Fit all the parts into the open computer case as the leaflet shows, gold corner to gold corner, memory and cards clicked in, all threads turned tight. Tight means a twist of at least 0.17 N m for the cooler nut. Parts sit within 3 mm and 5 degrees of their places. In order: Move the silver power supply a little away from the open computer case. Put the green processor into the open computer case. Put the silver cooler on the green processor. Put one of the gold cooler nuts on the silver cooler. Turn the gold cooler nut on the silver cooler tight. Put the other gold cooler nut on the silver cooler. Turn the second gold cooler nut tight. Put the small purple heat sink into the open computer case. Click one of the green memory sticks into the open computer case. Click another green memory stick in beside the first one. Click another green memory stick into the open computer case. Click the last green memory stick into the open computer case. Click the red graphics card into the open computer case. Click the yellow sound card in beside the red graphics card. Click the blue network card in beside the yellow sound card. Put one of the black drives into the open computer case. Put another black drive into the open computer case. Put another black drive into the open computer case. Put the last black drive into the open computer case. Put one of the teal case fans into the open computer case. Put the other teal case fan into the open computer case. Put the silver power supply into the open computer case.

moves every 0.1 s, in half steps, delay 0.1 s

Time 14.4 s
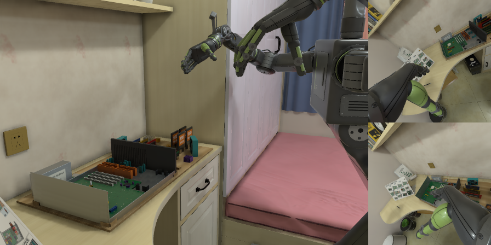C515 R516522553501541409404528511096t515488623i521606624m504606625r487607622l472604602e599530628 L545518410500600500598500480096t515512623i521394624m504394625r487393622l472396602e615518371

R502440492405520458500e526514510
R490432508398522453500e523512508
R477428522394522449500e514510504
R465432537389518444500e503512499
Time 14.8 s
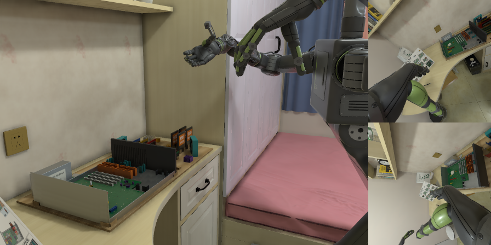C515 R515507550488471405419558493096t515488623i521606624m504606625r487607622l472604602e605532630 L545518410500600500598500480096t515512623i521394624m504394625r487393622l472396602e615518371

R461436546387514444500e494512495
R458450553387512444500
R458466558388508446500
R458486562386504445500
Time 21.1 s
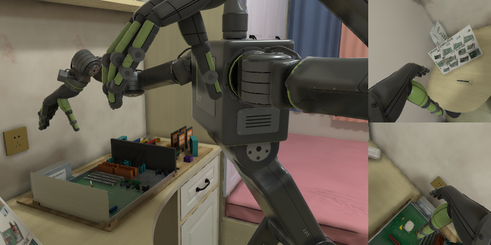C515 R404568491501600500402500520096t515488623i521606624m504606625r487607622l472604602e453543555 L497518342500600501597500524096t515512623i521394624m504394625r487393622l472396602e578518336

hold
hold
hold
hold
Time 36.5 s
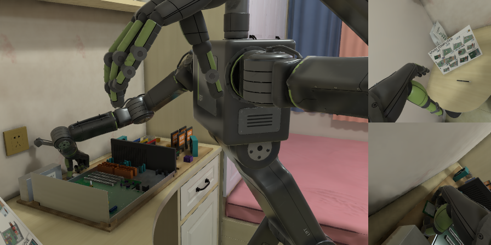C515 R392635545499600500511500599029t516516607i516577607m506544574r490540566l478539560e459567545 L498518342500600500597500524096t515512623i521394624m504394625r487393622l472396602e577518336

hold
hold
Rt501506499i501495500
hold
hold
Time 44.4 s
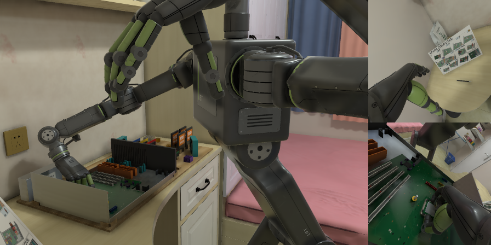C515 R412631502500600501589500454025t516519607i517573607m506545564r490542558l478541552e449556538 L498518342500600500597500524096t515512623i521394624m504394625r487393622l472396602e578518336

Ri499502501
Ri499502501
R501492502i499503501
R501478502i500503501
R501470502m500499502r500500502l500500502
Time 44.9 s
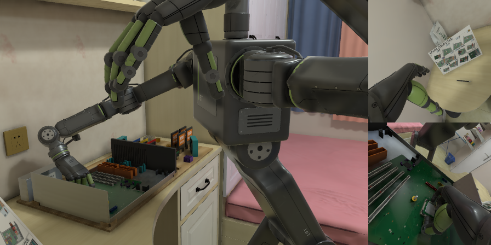C515 R412630502500600500589500454027t516518607i516575608m506545564r490542558l478541552e449556538 L498518342500600500597500524096t515512623i521394624m504394625r487393622l472396602e578518336

R501476502t500501500i500499500m500499505r500498503l500499504
R501486502m500499507r500499506
R501492502m500500506l501498505
Rm500500505r500500504
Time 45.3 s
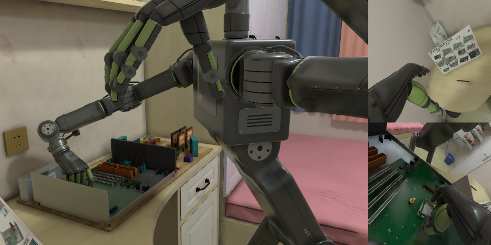C515 R412626502500600501589500454026t516519607i516575608m506543570r490540562l478540556e449554541 L498518342500600500597500524096t515512623i521394624m504394625r487393622l472396602e578518336

hold
Rr500500502l500500501
Rt500499501i500501502m500500502
Rt501495508i500507510m499501512
Rt502485515i502519516m498510532
Rt502476515i504526513m499539546
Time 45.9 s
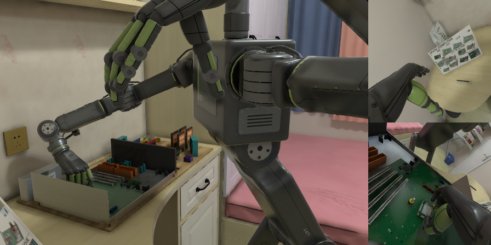C515 R412626502500600500589500454031t517516612i516580615m506543581r490540566l479539559e449554541 L498518342500600500597500524096t515512623i521394624m504394625r487393622l472396602e578518336

Rt499475508i507521505m501559537
Ri506510500m502547519
Rt497492499i504503499m502529503
hold
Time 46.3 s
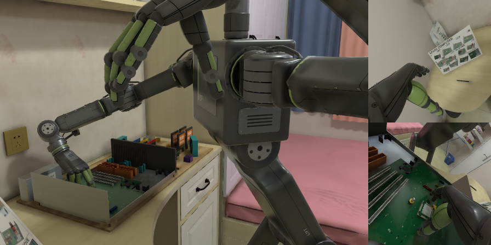C515 R412626502500600500589500454096t516489623i523605624m506599626r490540566l479539559e449554541 L498518342500600500597500524096t515512623i521394624m504394625r487393622l472396602e578518336

Rt499499500m500505499
Ri500501500
hold
hold
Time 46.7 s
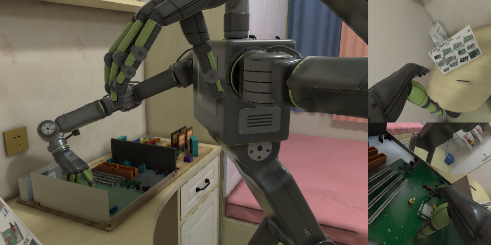C515 R412626502500600500589500454096t515488623i524606624m507606625r490540566l479539559e449554541 L498518342500600500597500524096t515512623i521394624m504394625r487393622l472396602e578518336

R505492511500516500500t500511501i500484501m500488500
R508486521500536500500
R509482533498554501500t500514501i500487500m500488500e535490576
R514480539498568501500t500503500i500501500m500499500e548486591
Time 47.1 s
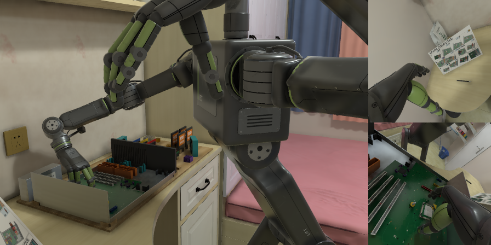C515 R413624504500600501579500439081t515498624i524591625m506595625r490540566l479539559e452554546 L498518342500600500597500524096t515512623i521394624m504394625r487393622l472396602e578518336

R514478544498574501500t500508501i500497501m500496500r500500498l500500499e558480594
R515480546497576500500t500502500i500498500m500499500r499500500l500500501
R515478546497576500500t500506500i500494500m500496500r500500499l500500499
R515478546500576500500t500506500i500496500m500497500r500500497l501500497
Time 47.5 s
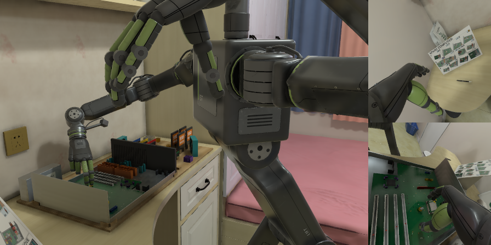C515 R416620514500600500533500406071t515504625i524588626m506592625r490540565l478539559e464549566 L498518343500600500597500524096t515512623i521394624m504394625r487393622l472396602e578518336

R515478546500576500500t500501500i500499500m500498500r500500501l501500500
R517480547500576500500t500498500i500502500m500498500
R517480547500574500500r500500502l500500502
R517480547498574501500r500500501l500500501
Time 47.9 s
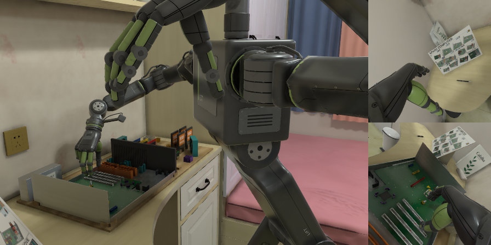C515 R419615524500600501476501403067t515506625i524587626m506589625r490540566l479539559e479540581 L498518343500600500597500524096t515512623i521394624m504394625r487393622l472396602e577518336

R515480546498570501500
R514480544500566500500
R513482542500562500500
R512484538500556500500
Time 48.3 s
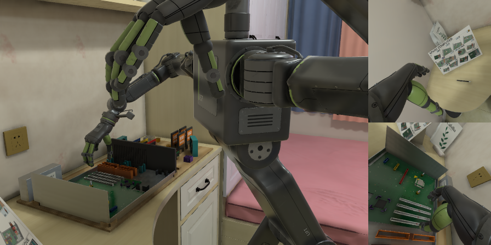C515 R422611534500600501431501428068t515505625i524588626m506589625r490540566l479539560e491528589 L498518343500600500597500524096t515512623i521394624m504394625r487393622l472396602e577518336

R513486535499554498500
R512484538498554501500
R511482543498558501500e530474508
R514480547500562500500e529482506
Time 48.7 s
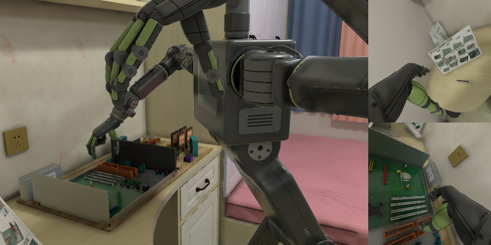C515 R426607544500600500406500467068t515505625i524588626m506589625r490540566l479539560e499519591 L498518343500600500597500524096t515512623i521394624m504394625r487393622l472396602e577518336

R516478553500568500500e528484505
R518476559500572500500e528482505
R519476565500576500500
R521476566500576500500
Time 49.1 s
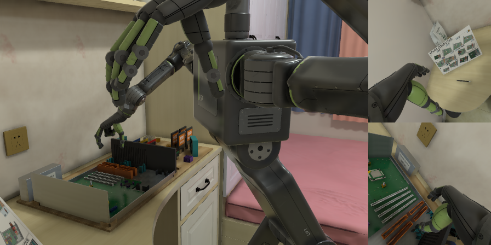C515 R429603555500600500401500513068t515505625i524588626m506589625r490540566l479539560e504516592 L498518343500600500597500524096t515512623i521394624m504394625r487393622l472396602e577518336

R523478570498576501500
R524482574500576500500
R526488577499576498500
R526492585499576498500
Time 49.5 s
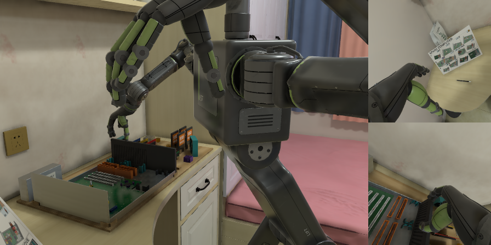C515 R435599573500600500430500571068t515505625i524588626m506589625r490540566l479539560e509513592 L498517343500600500597500524096t515512623i521394624m504394625r487393622l472396602e577518336

R529500592500576500500
R531508598500574500500
R535516608500572500500
R537522616500568500500
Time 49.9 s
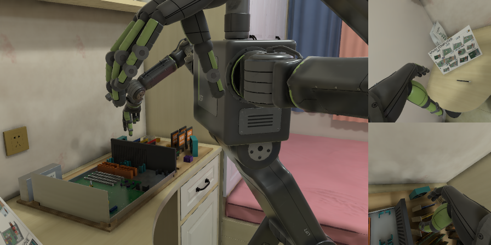C515 R442600595499600500480500598068t515505625i524588626m506589625r490540566l479539560e509512592 L498517343500600500597500524096t515512623i521394624m504394625r487393622l472396602e577518336

R540524621499560498500e501510502
R539526620499550498500
R537530616502538499500
R537532609503526500500
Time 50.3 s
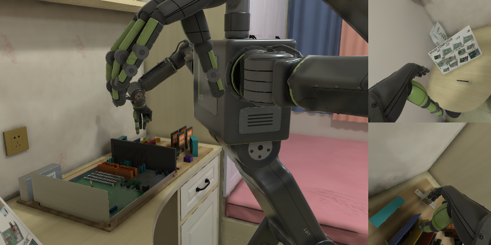C515 R450606619500600499516501599068t515505625i524588626m506589625r490540566l479539560e510514593 L498517343500600500597500524096t515512623i521394624m504394625r487393622l472396602e578518336

R531534591503514500500
R522534568502506499500
R512528541
R507518520
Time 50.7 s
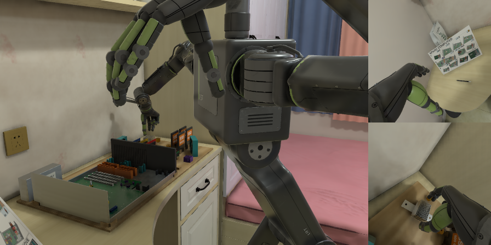C515 R456614637500600500526500597068t515505625i524588626m506589625r490540566l479539560e506516592 L498517343500600500597500524096t515512623i521394624m504394625r487393622l472396602e578518336

R502508506
hold
hold
hold
hold
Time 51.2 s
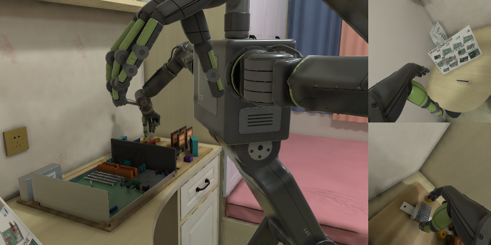C515 R457616639500600500526500597068t515505625i524588626m506589625r490540566l479539560e504518592 L498517343500600500597500524096t515512623i521394624m504394625r487393622l472396602e578518336

hold
R498498497
R497498495
hold
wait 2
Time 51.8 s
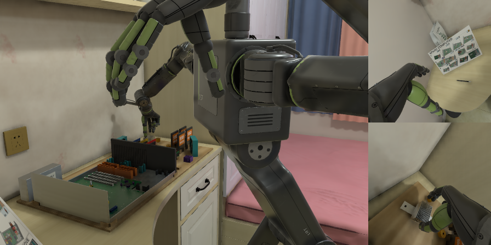C515 R456616638500600500526500597068t515505625i524588626m506589625r490540566l479539560e504518592 L498517343500600500597500524096t515512623i521394624m504394625r487393622l472396602e578518336

R500508497
R501520494500498503500
R499526496
R499524498
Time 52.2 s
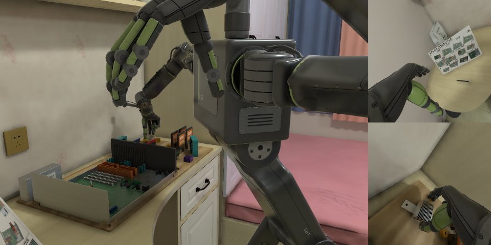C515 R457619638499600500525501597068t515505625i524588626m506589625r490540566l479539560e503518592 L498517343500600500597500524096t515512623i521394624m504394625r487393622l472396602e578518336

R499518498
R499510498
hold
R502500499
